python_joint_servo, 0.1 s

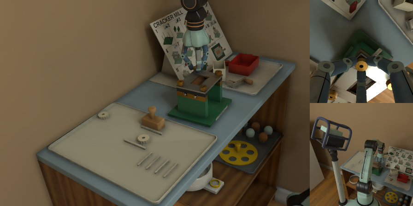R joints 16 25 93 3 55 173, 490 -143 141, 0 1 -100, -98 19 0, 19, tips 0 -18 147, 16 9 147, -15 9 146. Torso joints 279. Base. Camera 303 1030 713, 25 -82 -52, -97 -24 -9
arm.servo_j([0.286, 0.430, 1.629, 0.058, 0.956, 3.013])
arm.gripper.move(0.019)
arm.move_thumb(0.000, -0.018, 0.147)
arm.move_index(0.016, 0.009, 0.147)
arm.move_middle(-0.015, 0.009, 0.146)
torso.move(0.279)
base.move(0.000, 0.000, 0.000)

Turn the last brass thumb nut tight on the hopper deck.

arm.servo_j([0.287, 0.429, 1.627, 0.058, 0.957, 3.013])
arm.gripper.move(0.024)
arm.move_thumb(0.000, -0.021, 0.147)
arm.move_index(0.018, 0.010, 0.147)
arm.move_middle(-0.017, 0.010, 0.146)
